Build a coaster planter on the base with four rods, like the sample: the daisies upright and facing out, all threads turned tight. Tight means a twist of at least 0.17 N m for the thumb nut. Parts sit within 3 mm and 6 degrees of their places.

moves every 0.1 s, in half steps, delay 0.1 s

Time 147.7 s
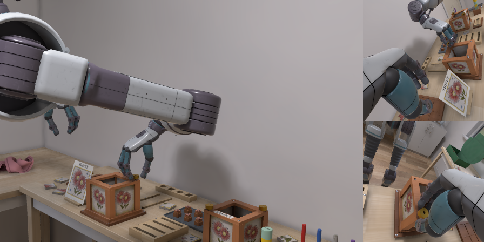C511 R464627656497600501408497461027t521534654i533581655m509582654e514554563 L386598704517599499402517507036t522470653i534414655m509414654e253548657

R498500501496462498500
hold
hold
hold
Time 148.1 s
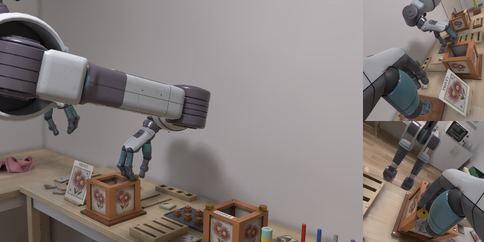C511 R464627657497600498421497439027t521534654i533581655m509582654e508553573 L386598704517599499402517507036t522470653i534414655m509414654e253548657

hold
R500500503t500503500i500497500m500498500
R502500503500500497500t500506500i500494500m500495500
Rt500506500
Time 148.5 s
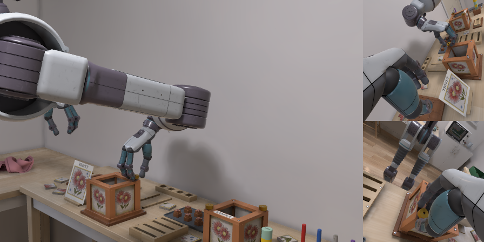C511 R464627657498600498421497439025t521535654i533580655m509581654e508553573 L386598704517599499402517507036t522470653i534414655m509414654e253548657

R500500500500504500500t500506500i500494500m500495500
R502500499500524500500t500501500i500498500m500499500
R502500499500548500500t501509497i499494498m500496498e528508458
R503502498501574502500t503521493i498489496m500491496
